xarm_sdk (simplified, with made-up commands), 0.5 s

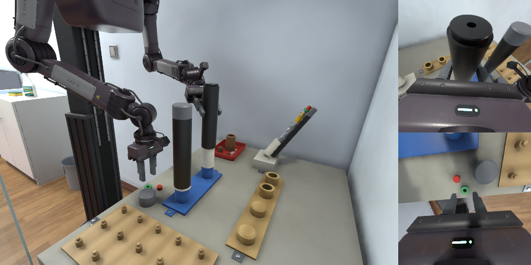R 288 -189 52, 0 0 -100, -26 -97 0, 38. L 466 -60 259, 56 -66 -50, -76 -65 0, 53. Base. Camera 617 -699 420, -27 90 -34, 96 29 3
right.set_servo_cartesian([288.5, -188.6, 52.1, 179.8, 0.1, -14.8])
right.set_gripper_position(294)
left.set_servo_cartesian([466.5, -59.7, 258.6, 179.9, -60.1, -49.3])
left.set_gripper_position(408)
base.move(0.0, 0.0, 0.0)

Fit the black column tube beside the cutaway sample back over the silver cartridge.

right.set_servo_cartesian([287.0, -188.1, 52.8, 179.8, 0.1, -14.8])
left.set_servo_cartesian([462.3, -57.3, 221.6, 179.8, -60.2, -49.3])
left.set_gripper_position(330)
base.move(-0.1, 0.0, 0.0)
